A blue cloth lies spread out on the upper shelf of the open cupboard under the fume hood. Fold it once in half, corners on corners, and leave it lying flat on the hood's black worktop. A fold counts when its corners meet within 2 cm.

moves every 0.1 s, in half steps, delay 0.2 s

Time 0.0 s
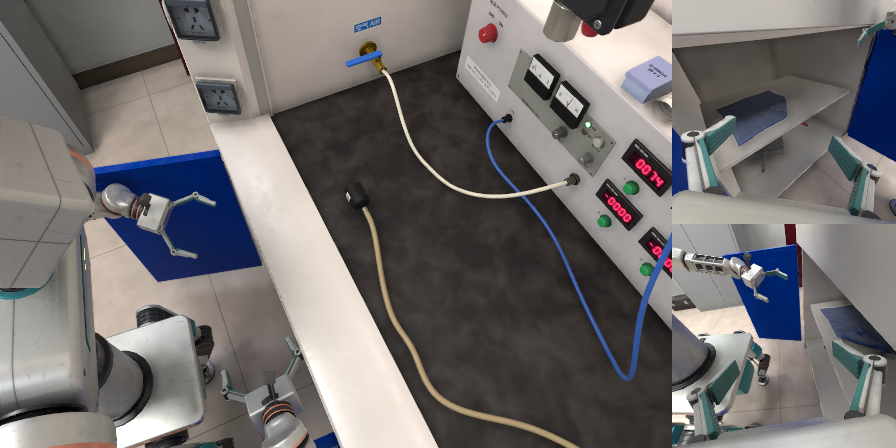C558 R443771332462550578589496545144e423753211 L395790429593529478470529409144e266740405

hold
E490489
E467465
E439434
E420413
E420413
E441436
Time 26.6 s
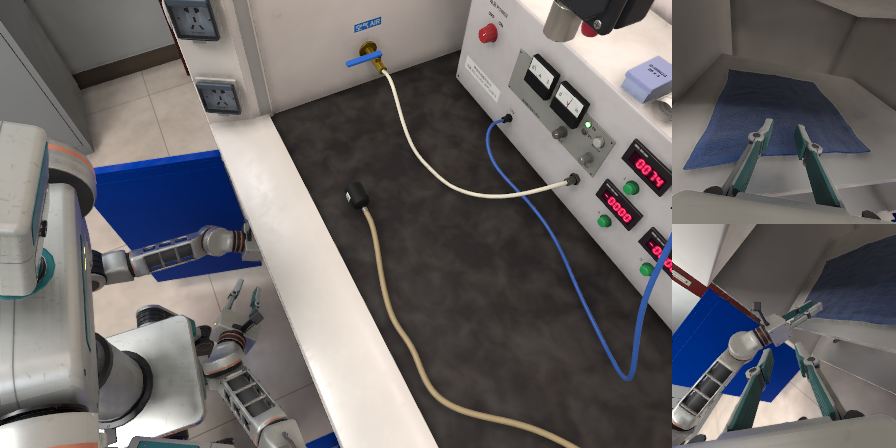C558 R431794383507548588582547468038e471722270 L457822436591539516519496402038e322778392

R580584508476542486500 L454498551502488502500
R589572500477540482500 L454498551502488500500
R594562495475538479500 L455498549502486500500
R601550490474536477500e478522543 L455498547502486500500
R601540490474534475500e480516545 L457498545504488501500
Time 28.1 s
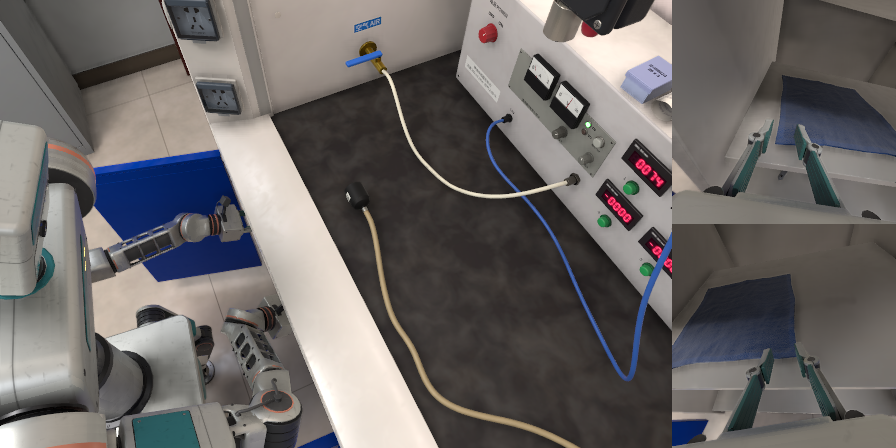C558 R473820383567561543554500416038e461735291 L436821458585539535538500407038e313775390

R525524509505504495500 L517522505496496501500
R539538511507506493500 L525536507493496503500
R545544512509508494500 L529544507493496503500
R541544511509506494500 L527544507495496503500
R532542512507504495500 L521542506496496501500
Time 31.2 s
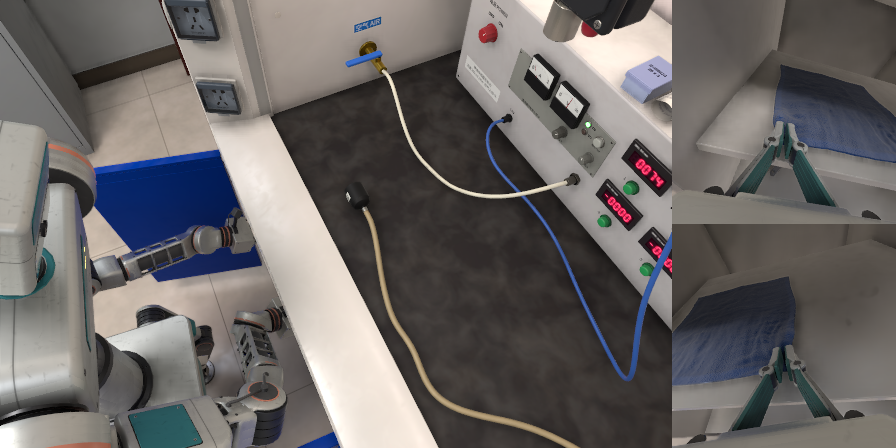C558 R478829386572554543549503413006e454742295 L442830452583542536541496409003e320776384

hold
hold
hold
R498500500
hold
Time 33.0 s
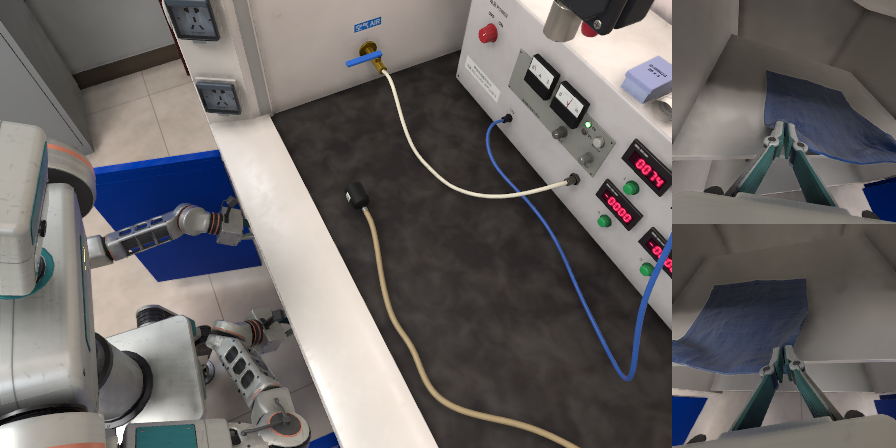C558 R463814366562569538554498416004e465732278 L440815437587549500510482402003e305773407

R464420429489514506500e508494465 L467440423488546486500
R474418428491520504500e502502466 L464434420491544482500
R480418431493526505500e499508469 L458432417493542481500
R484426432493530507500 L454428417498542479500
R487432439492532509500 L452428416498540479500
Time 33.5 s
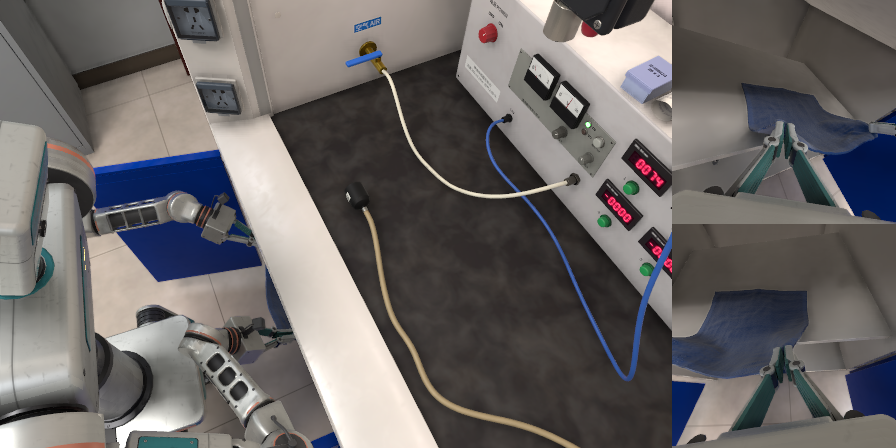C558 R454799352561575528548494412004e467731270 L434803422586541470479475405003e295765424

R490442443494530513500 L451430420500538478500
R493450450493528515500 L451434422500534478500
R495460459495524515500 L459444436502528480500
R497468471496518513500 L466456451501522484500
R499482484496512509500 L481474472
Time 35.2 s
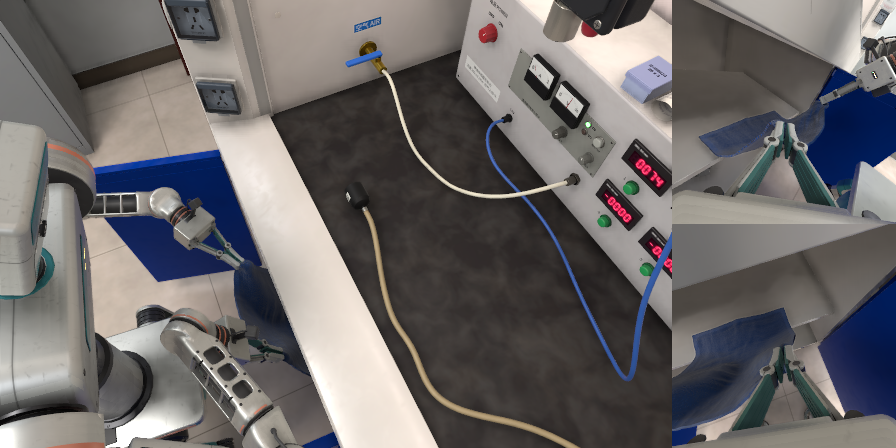C558 R451783337555583508525493403004e469728266 L421785401578525442445483418003e287756430

R506436501e503366509 L504438503e500444547
R502426500e495354505 L500428500e499432553
R500430500e490366500 L498432500e498432544
R498438500e486380498 L498438500e499434538
R498444500e483394495 L498444500e501438531
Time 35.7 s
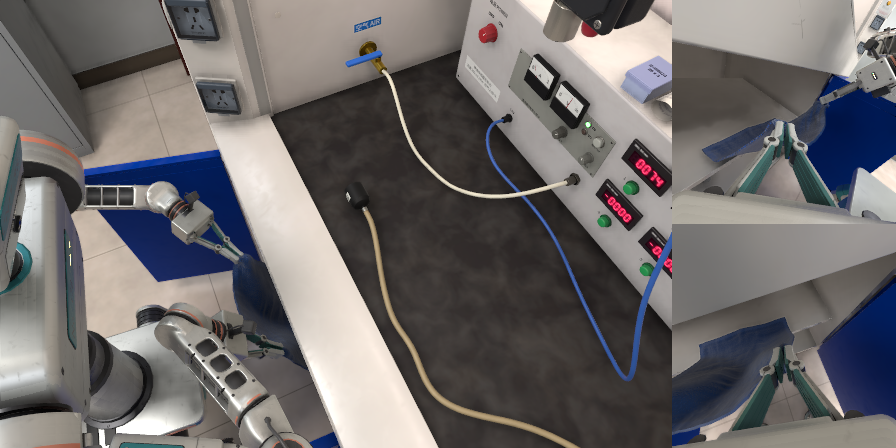C558 R453771337557582508524493403004e469704269 L422773401579523443445484418003e287747438

R498448500e481402494 L498448500e501438527
R496450499500500502500e480402496 L496448499e501434529
R494456497499500504500e482406499 L496454497500502502500e503432529
R496466499e484416501 L494466499e504436523
R496484497e489440504 L496484497499502504500e504454521
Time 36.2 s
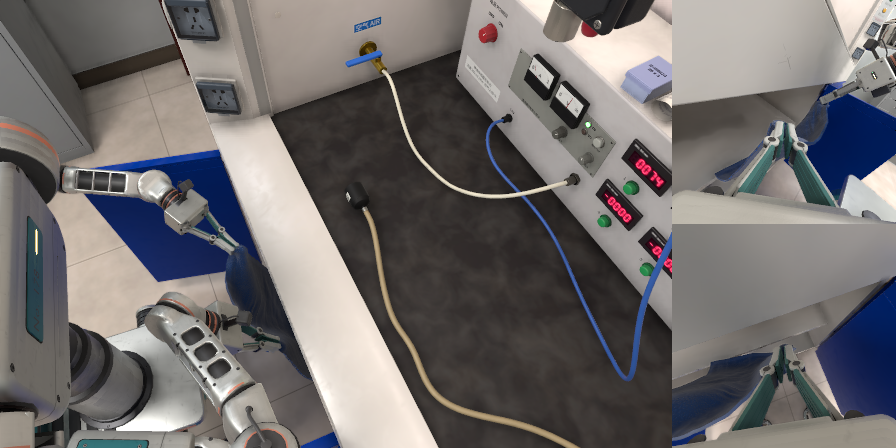C558 R452761337556582508524493403004e465683268 L422763401579523443445484418003e287734444

Re495466505 L496496499e503474515
hold
hold
R500496500
hold
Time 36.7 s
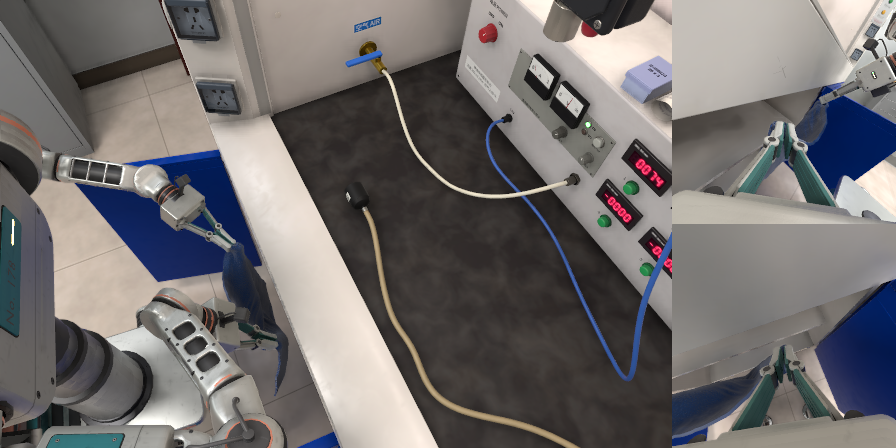C558 R452759337555583508524493403004e464676269 L421760401578525442445483418003e288728447

hold
hold
hold
hold
hold
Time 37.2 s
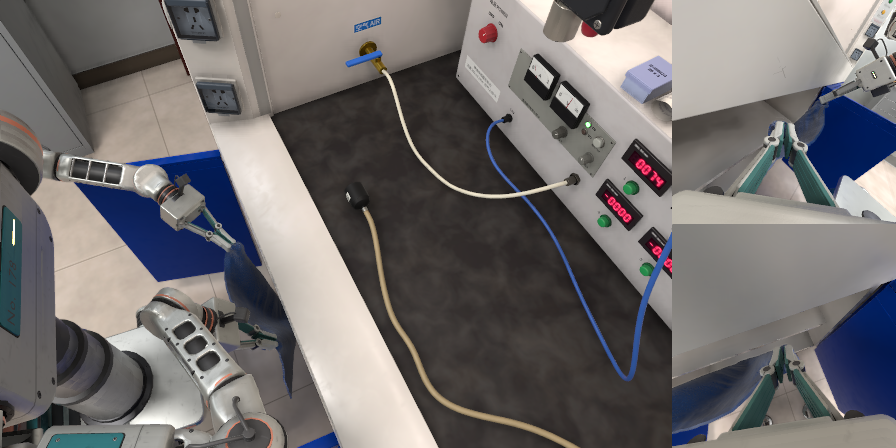C558 R451758337555583508524493403004e464675269 L421760401578525442445483418003e288728447

hold
hold
hold
hold
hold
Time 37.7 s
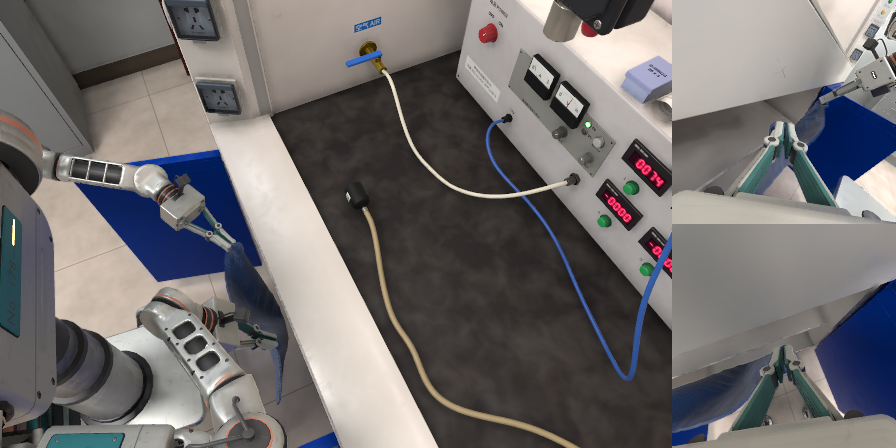C558 R451758337555583508524493403004e464675269 L421760401578525442445483418003e288728447

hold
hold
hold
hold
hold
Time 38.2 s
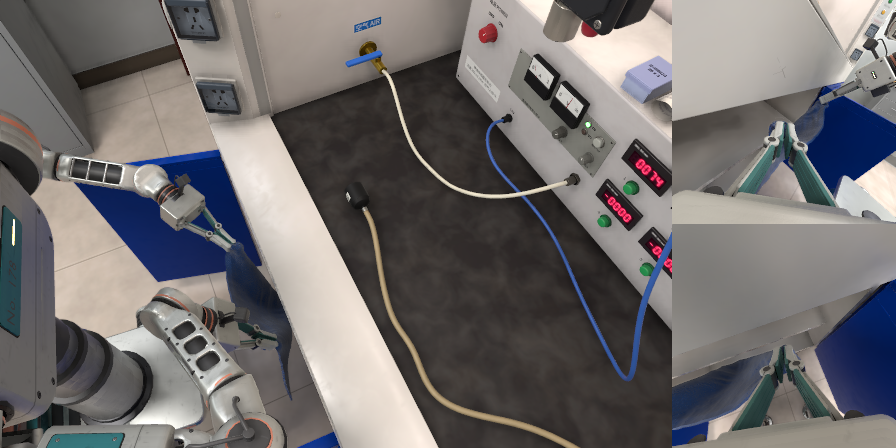C558 R451758337555583508524493403004e464675269 L421760401578525442445483418003e288728447

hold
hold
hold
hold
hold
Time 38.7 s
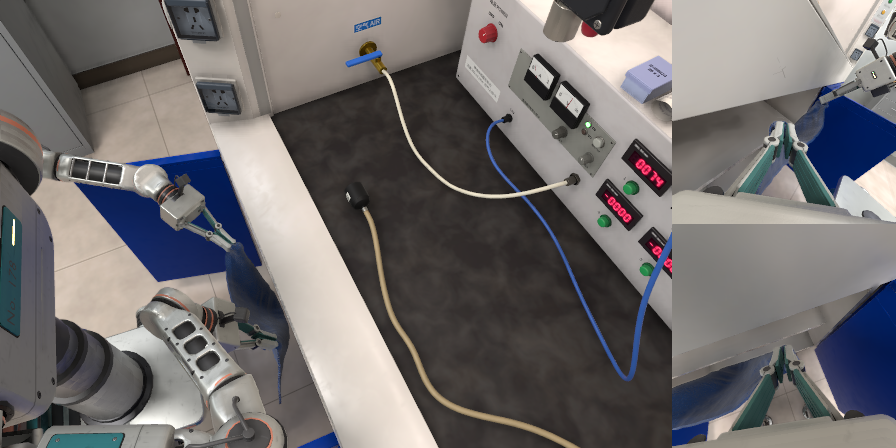C558 R451758337555583508524493403004e464675269 L421760401578525442445483418003e288728447

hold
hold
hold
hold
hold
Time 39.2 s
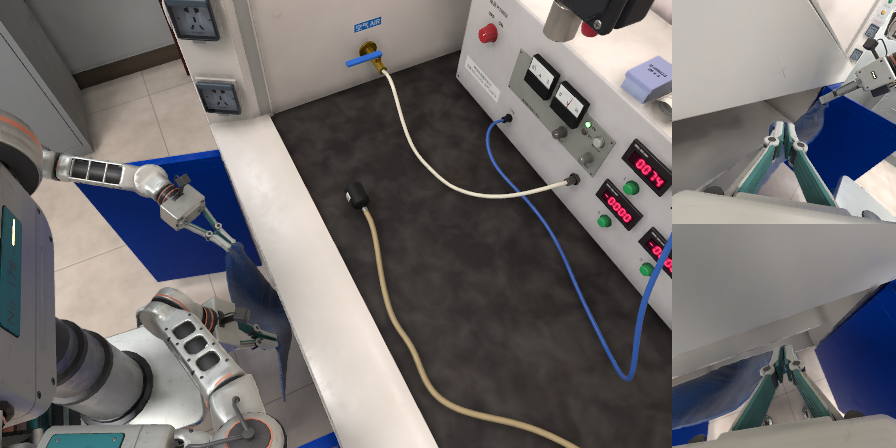C558 R451758337555583508524493403004e464675269 L421760401578525442445483418003e288728447

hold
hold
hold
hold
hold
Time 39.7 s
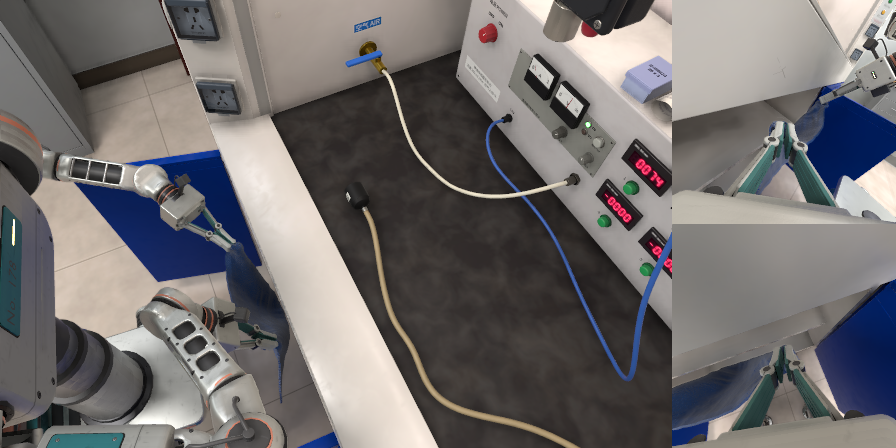C558 R451758337555583508524493403004e464675269 L421760401578525442445483418003e288728447

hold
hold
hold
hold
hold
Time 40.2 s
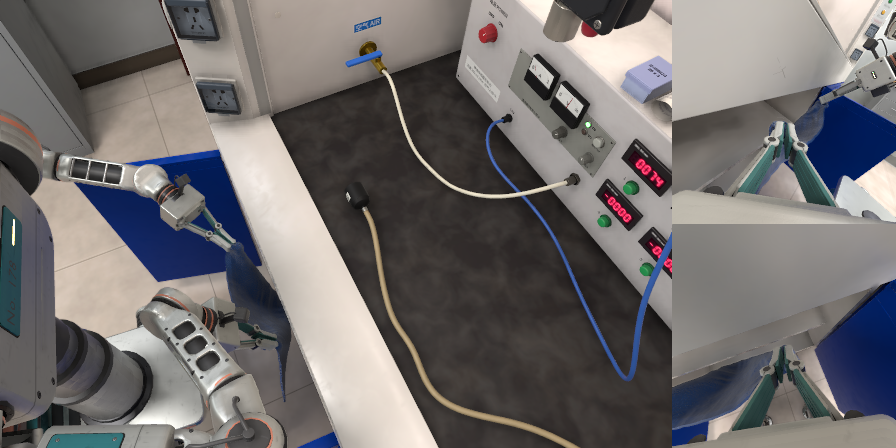C558 R451758337555583508524493403004e464675269 L421760401578525442445483418003e288728447

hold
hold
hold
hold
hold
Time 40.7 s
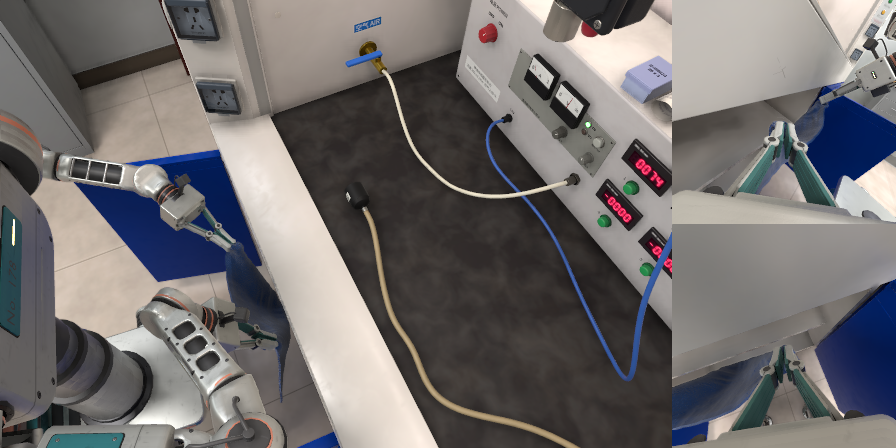C558 R451758337555583508524493403004e464675269 L421760401578525442445483418003e288728447

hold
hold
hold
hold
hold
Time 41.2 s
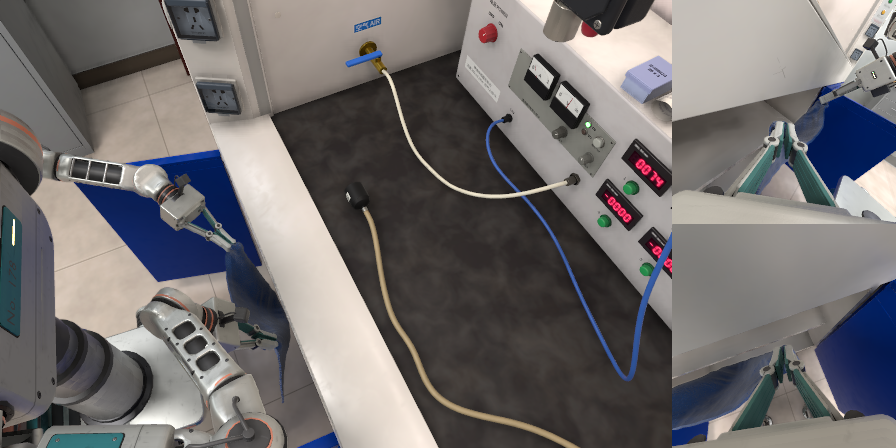C558 R451758337555583508524493403004e464675269 L421760401578525442445483418003e288728447

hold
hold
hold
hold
R499488496496504501500 L500486498502506502500
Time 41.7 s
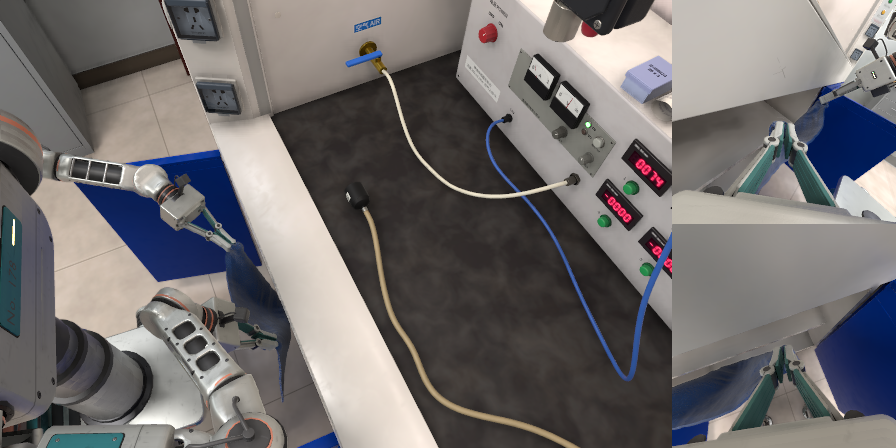C558 R451758337555583508524493403004e464675269 L421760401578525442445483418003e288728447

R498472489492508501500 L501470494501514504500
R499444482485512503500 L502438486504524509500
R500420476481514507500 L504412478505532515500
R507396471479512513500 L506384469511534520500
R512382468483506517500 L507370463514532523500e598420611
R514372470487498518500 L508362467518524522500e599426591
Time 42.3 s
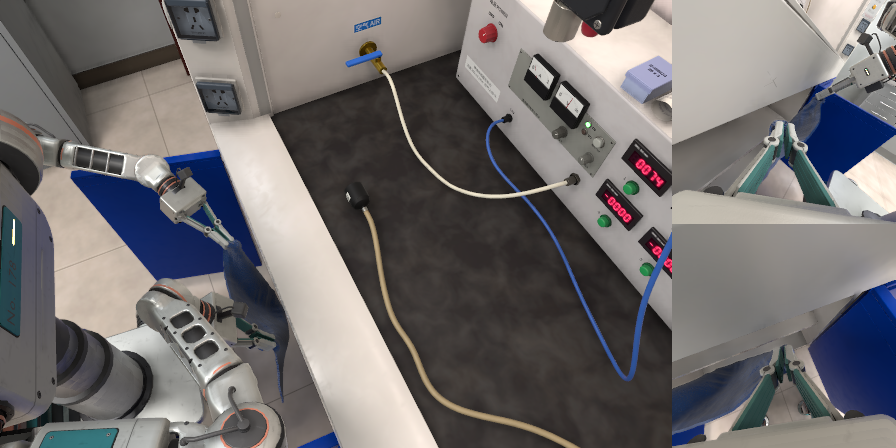C558 R451749334553585499519487403004e465663272 L422750398569530434436481425003e296719461

R512366476493490517500 L511360473519516520500
R513360484499484514500e490422421 L515362484520508516500
R516358493502480511500e488432419 L519368493519504509500
R522358500505476505500 L525372498518502503500
R529360507508474499500 L528372505516500499500
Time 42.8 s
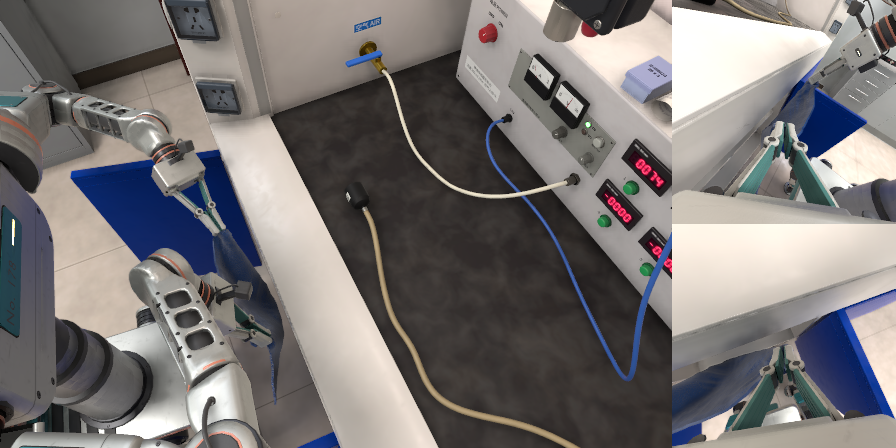C558 R454723329544590495525483405004e463645258 L424722393554548431429481432003e316706477

R534360514509472494500 L529370509515500495500
R537362519510472490500 L528366513514496490500
R539364523511472486500 L526362513514494488500
R540364525511474482500 L522358514512490488500
R538364527512474478500 L522358516510490490500
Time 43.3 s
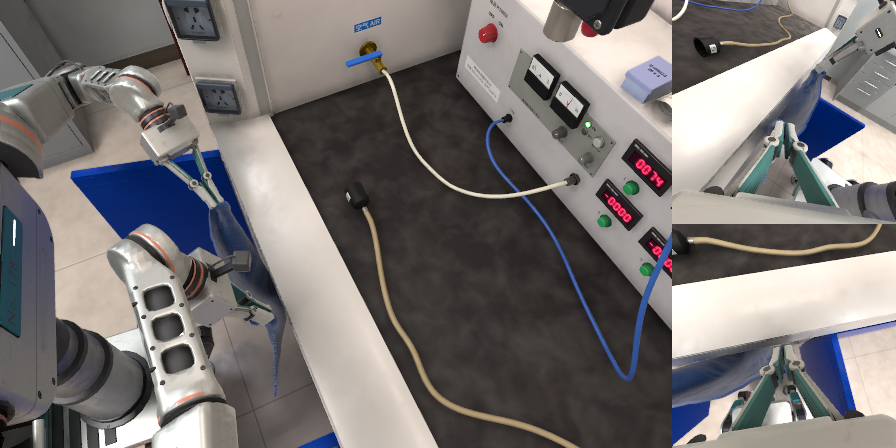C558 R460695331545589508541488410004e460635246 L429696394556554437430490429003e335698482

R538364525512476476500e490482478 L523358516508488491500
R537366523514478476500 L525358517503488492500
R535368520514480476500 L526358515501488492500
R531370518516482478500 L522358516501486494500
R528368515518482479500 L518358515501486496500e572414495
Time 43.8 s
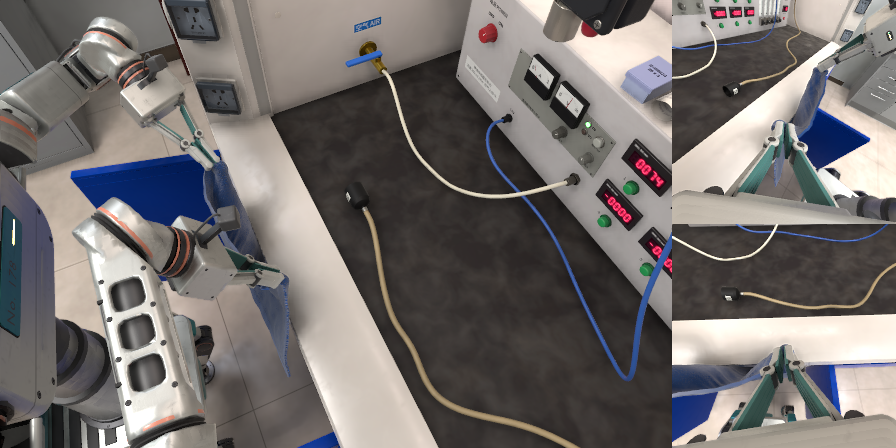C558 R468665337555579525555488417004e457630241 L434665398564554445436499423003e351684483

R524368512522484482500 L511356518501484496500e565406491
R525370510524484482500 L509356520501482496500e557398488
R530370505523488484500 L509356520503480496500
R534372502523490484500 L511358520505478497500
R546376494523492486500 L522364512508476499500
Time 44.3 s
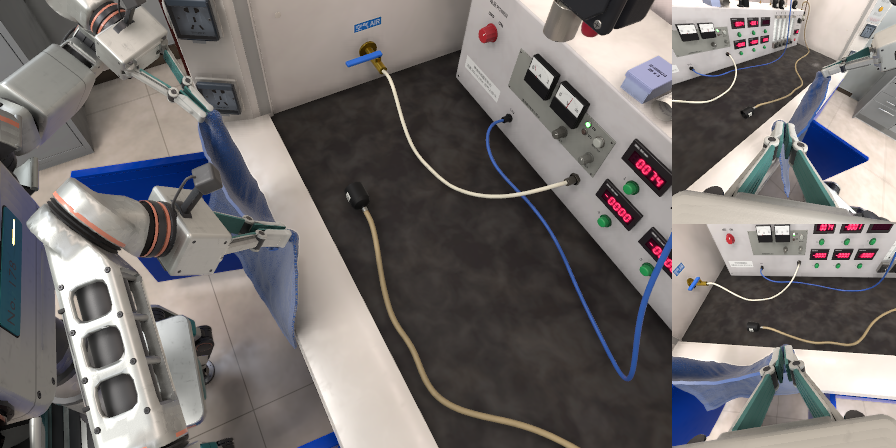C558 R473641339561568540562491422004e456629238 L437639401570553452443500418003e364665482

R557384488523494486500 L536370500512472500500
R571402478521498487500 L555384479518470503500
R583420466518502489500 L568396459521466506500
R591440455516506491500 L581414443521464506500
R597454446514510492500 L591430433519462507500
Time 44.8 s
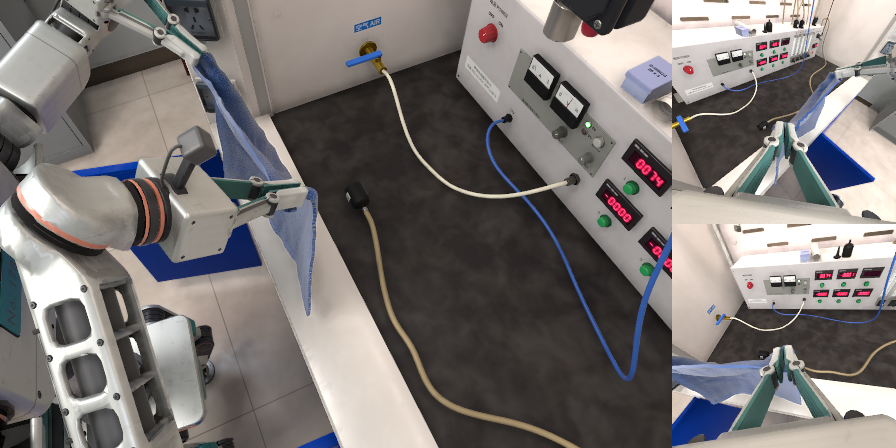C558 R484618337565556551564496423004e456630236 L443613401576557468458505409003e374636472

R600470441511512494500 L602452429517464505500
R600480439509512496500 L610470430513468504500
R598490438509512497500 L617486436508472503500
R594494438506514499500 L622494441502476502500e567468388
R592500439506514499500 L625500447498482502500
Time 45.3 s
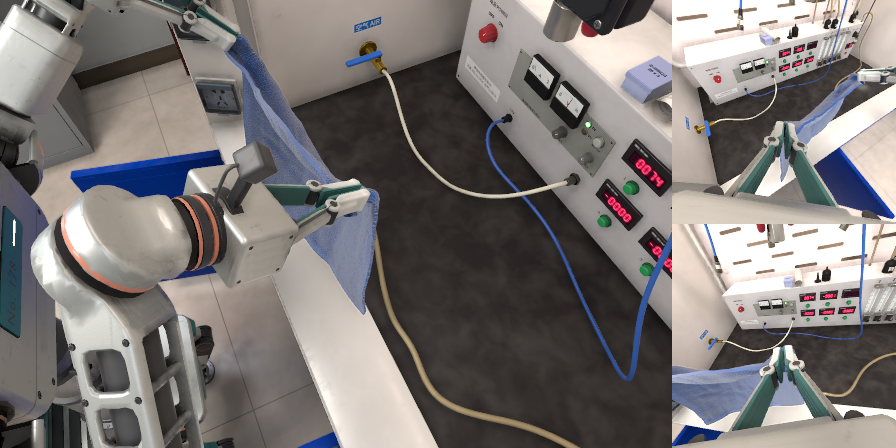C558 R503610326570549551559500419004e457637231 L462601388577564494479515403003e385612448

R590504443504516501500 L627508452494484499500
R587510445502516500500 L627518458490488498500
R585510448502516502500 L629526462487490496500e553520422
R585512448502516502500 L626534468483494493500e550530438
R585514448502516502500 L623542471481496493500e551542444
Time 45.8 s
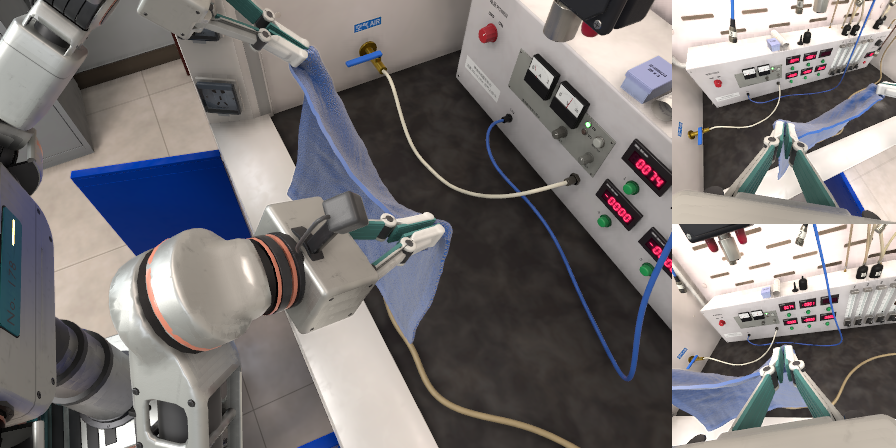C558 R521610315575548546551502414004e457641229 L487601378576566501491512401003e397611428

R585516446500516502500 L620552475479496490500
R583518448499516504500 L614556476479496490500
R571518454499514504500 L597552481481496491500
R555512463500512502500 L574542485485498491500
R533506477 L544528492491498494500
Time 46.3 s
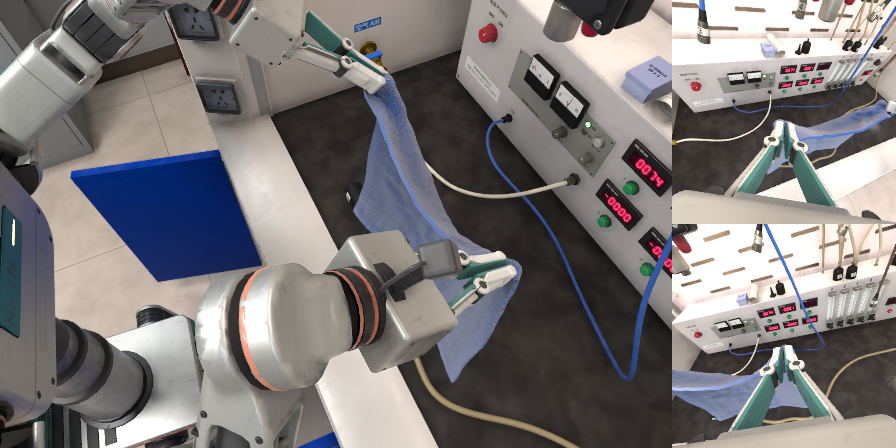C558 R540614303578550537541504409004e458643230 L513611372579562496496499400003e407619417

R514502488
hold
R500500498500502500500 L502502498498500500500
hold
hold
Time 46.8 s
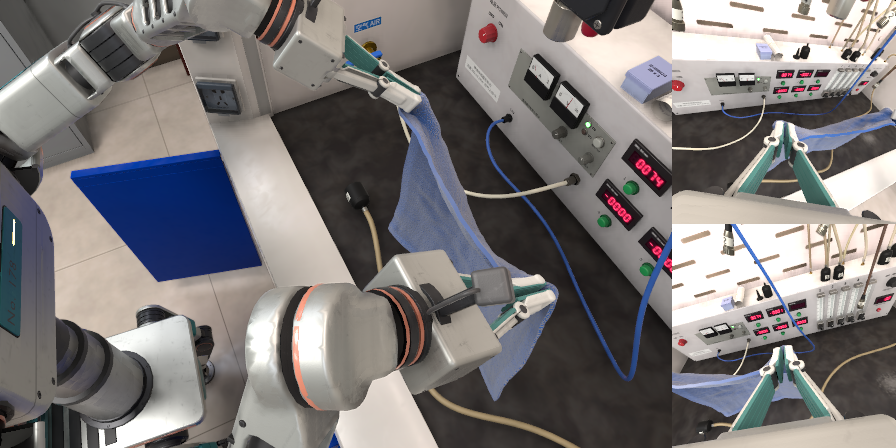C558 R544615300579550535538504408004e458643231 L518614371580559494496495400003e409623415

hold
hold
hold
hold
hold
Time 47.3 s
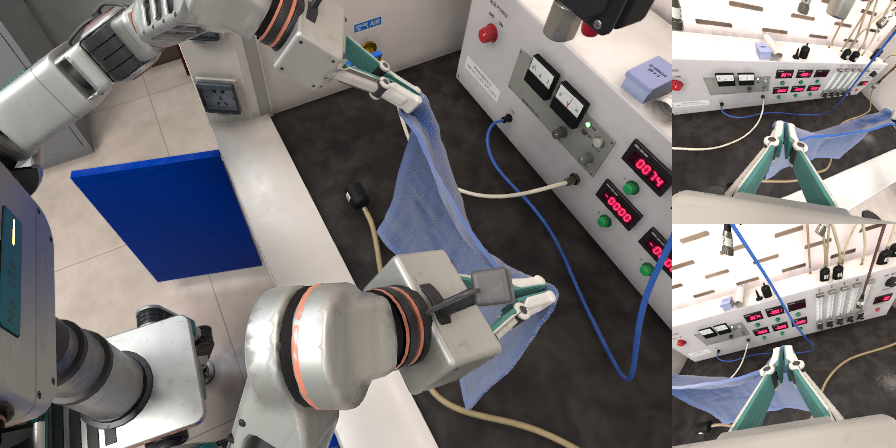C558 R544615300579551534538504408004e458643231 L518614371580559494496495400003e409623415

hold
hold
hold
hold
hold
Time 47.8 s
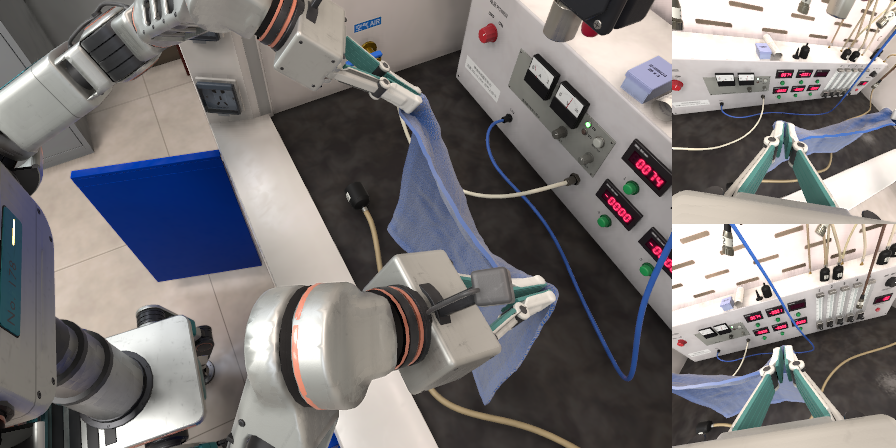C558 R544615300579551534538504408004e458643231 L518614371580559494496495400003e409623415

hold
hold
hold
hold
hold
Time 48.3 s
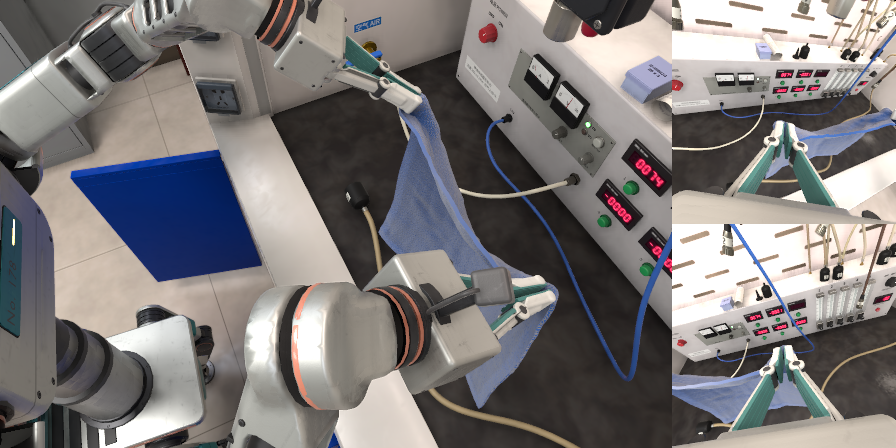C558 R544615300579551534538504408004e458643231 L518614371580559494496495400003e409623415

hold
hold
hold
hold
R501514506497500504500 L501512506499498504500
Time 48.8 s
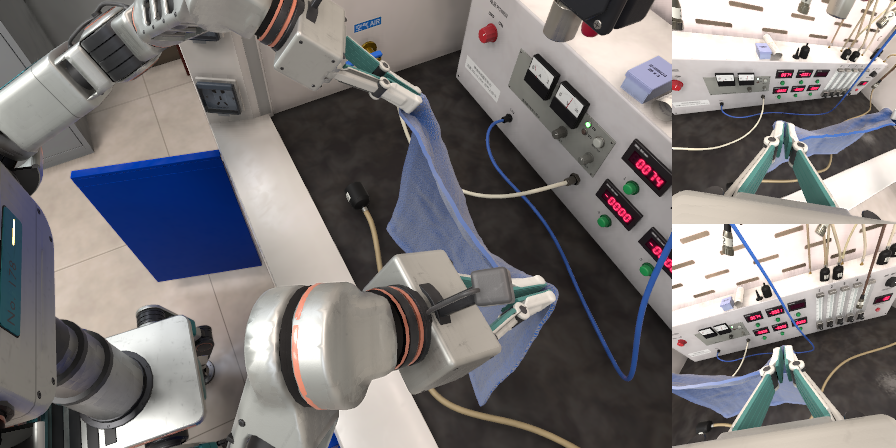C558 R544615300579551534538504408004e458643231 L518614371580559494496495400003e409623415

R502526513497498506500 L502524513499494508500
R507540519494498509500 L507538519500492512500
R513546521494498509500 L513546521498492512500
R521548520494500509500 L523550520498494510500
R531548520 L531550520e509512494
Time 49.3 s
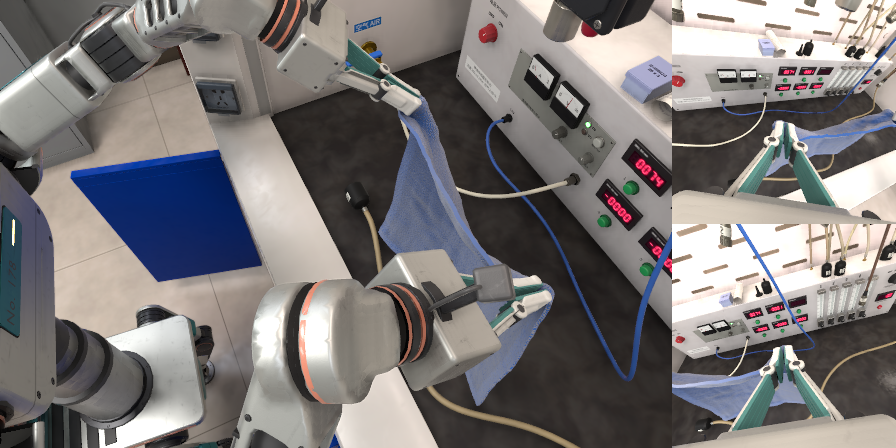C558 R545620302577554534539503408004e459644233 L519619374577563496500494400003e409624415

R539546519 L539546519497496504500
R547546519499502504500 L545544518498496500500
R549544519 L548544517
R550544517 L549544519499498496500
R552548517500502500500 L551548521499498496500
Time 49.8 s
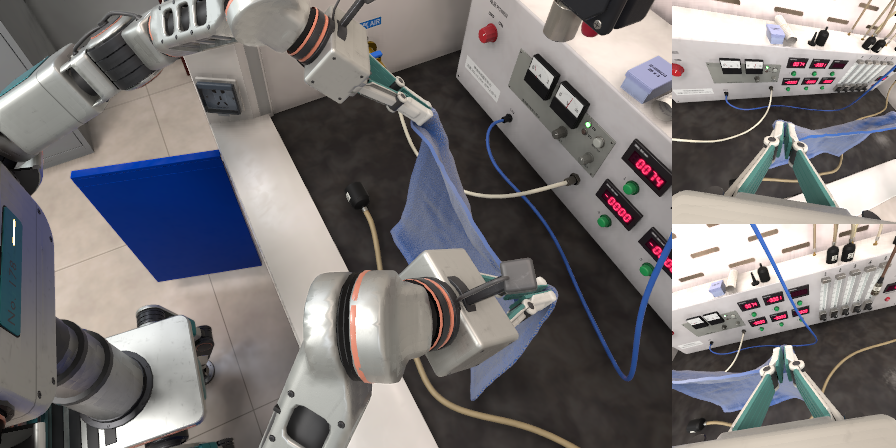C558 R553629306574558533539503408004e461647238 L527628377576565497502493400003e412627412

R552550517 L551550519497498493500
R554554518500504500500 L553554520497498493500
R553560520 L555558522497500491500
R553564520 L555562524497500491500
R553566520 L553564522
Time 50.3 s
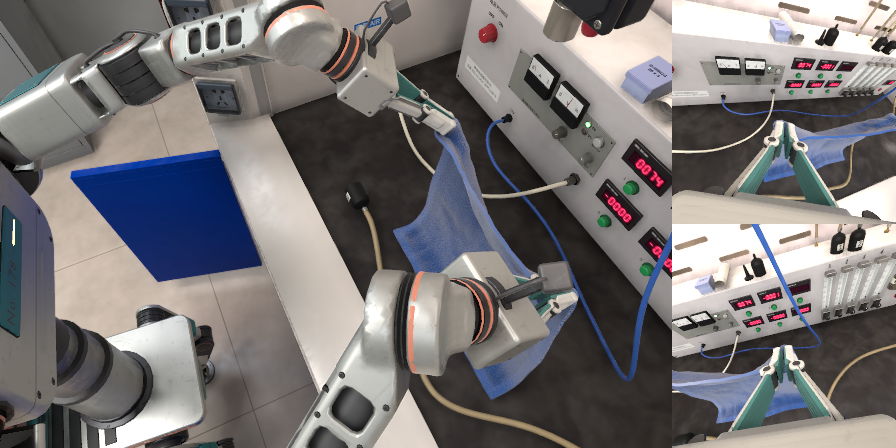C558 R563639310574559532537503407004e463650244 L537639381578563497503492400003e415634409

R550568517500504500500 L549568519499500494500
R548570517 L546570516499500494500
R542574516498504502500 L540574515
R536576515497502504500 L534578512
R523578510497500506500 L523580506500498502500
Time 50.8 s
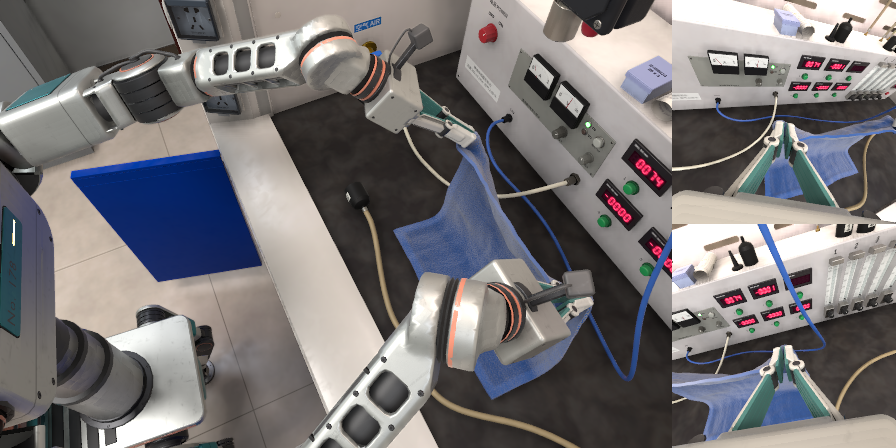C558 R572652313575559531536503407004e464655250 L546651385580560496502491400003e417642407

R510580502497500508500 L510580502501498506500
R492578497497500508500 L494576497502498511500
R479574492497500508500 L481574493501500514500
R468570488496498509500 L470570488501500518500
R462568483496498509500 L462568485500500520500
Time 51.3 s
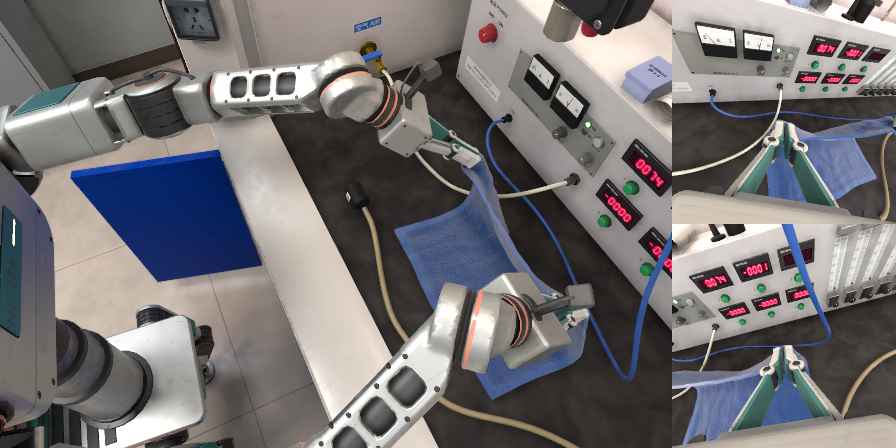C558 R575668315572563529536502407004e465662251 L549667386579562497503492400003e419649407

R456566482496498511500 L458564482500500520500
R455564482496498509500 L456566482500500520500
R452562483496498509500 L455564482500500520500
R452560483496498509500 L453560481500500520500
R456554484496498509500 L456554484501500518500
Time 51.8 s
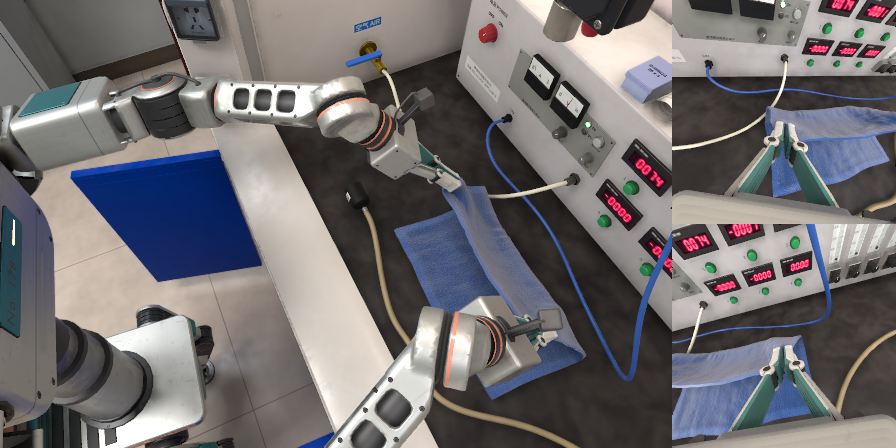C558 R568681312568567529537502407004e463670242 L542680383570571497503493400003e419654412

R462546487496498509500 L462546487501500516500
R475528493 L473530491
R487516496
hold
hold
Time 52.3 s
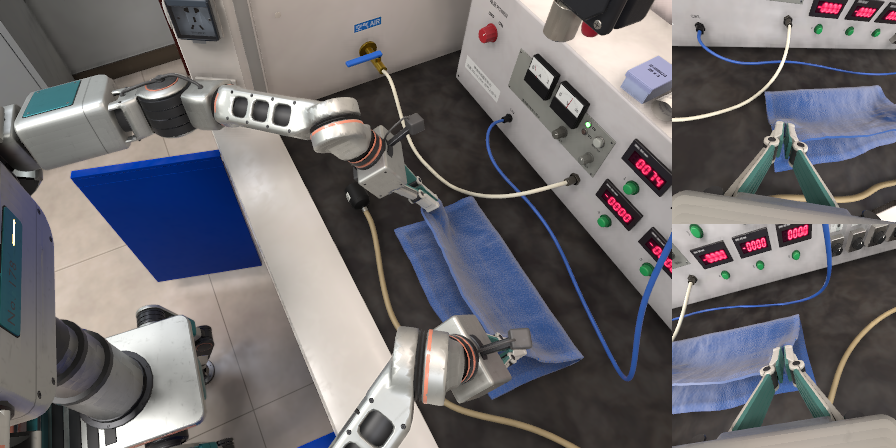C558 R560690309564571528538502408004e461674236 L534690380562578498504494400003e418656415

L502500500500498500500
hold
hold
hold
hold
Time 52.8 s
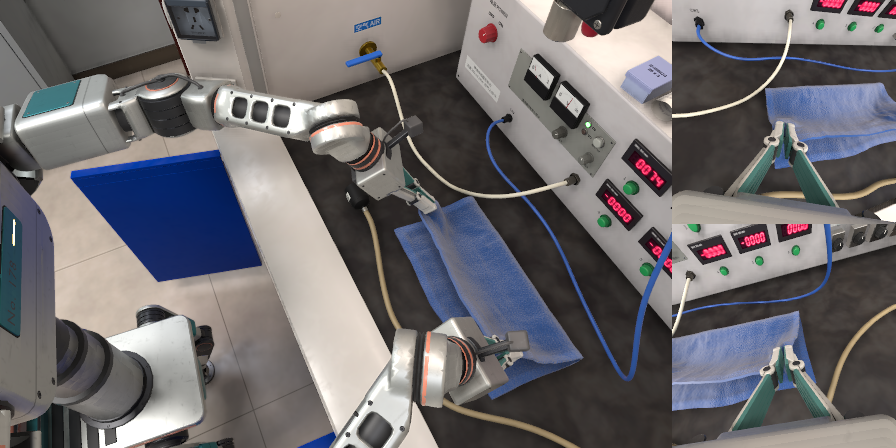C558 R560691309564572528538502408004e461674236 L534690380562578498504494400003e418656414

R496508497 L491510494502498500500
R491520492498500502500 L484520489502496502500
R486532487495498503500 L473534483502494502500
R482538485495498503500 L469540480502492502500
R482540485495498505500 L467544480503492505500
R484538485 L471542481503492505500
